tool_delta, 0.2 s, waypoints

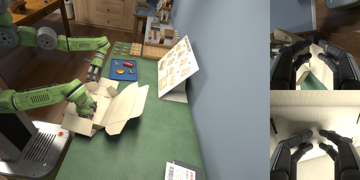R -164 657 466, 8 95 30, 22 -31 93, 13, tips 19 -11 144, 18 17 146, -18 17 147, -18 -13 144. L -195 638 690, -17 68 -72, 16 74 66, 14, tips 18 15 147, 18 -15 147, -18 -15 147, -18 15 146. Base. Camera 1495, 8 70 71, 99 -12 0

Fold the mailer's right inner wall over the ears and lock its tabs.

R502497510500501500512t499488505i500500500m500500500r500491504 L482492517496500500499t500500499i500500500m500499500r500499500 B500500500
